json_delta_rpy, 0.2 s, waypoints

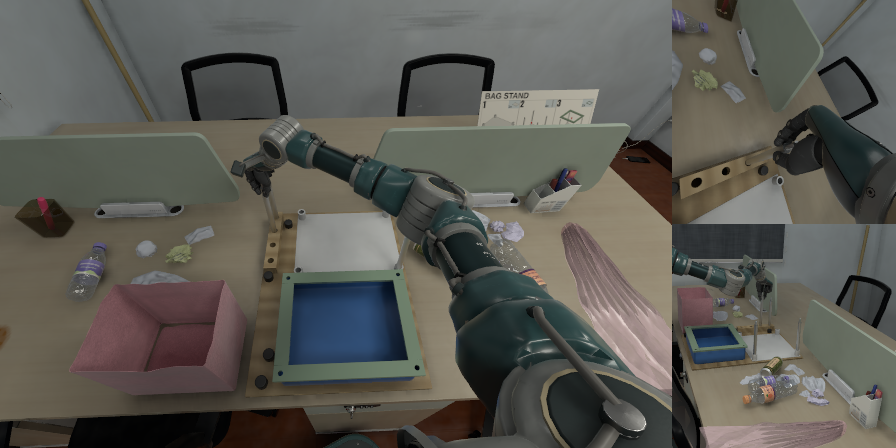R 718 -85 956, 1 0 -100, 92 40 1, 8, tips 15 33 124, 23 54 125, 6 60 126, -10 40 63, -21 39 57. Base. Head -24 49. Camera 126 -35 1470, 60 -27 -76, -41 -91 0

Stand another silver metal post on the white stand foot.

{"arm": {"position": {"x": 0.4, "y": -0.2, "z": 19.2}, "rotation": {"roll": 0.0, "pitch": 0.1, "yaw": 0.0}, "grip": 0.00, "thumb": {"thumb_x": -0.2, "thumb_y": 3.6, "thumb_z": -0.8}, "index": {"index_x": 0.3, "index_y": -0.1, "index_z": -0.3}, "middle": {"middle_x": -0.1, "middle_y": -3.1, "middle_z": -1.2}, "ring": {"ring_x": 0.0, "ring_y": 1.1, "ring_z": -1.4}, "little": {"little_x": 0.0, "little_y": 1.0, "little_z": -1.1}}, "base": {"forward": 0.0, "left": -0.1, "turn_left": 0.0}}
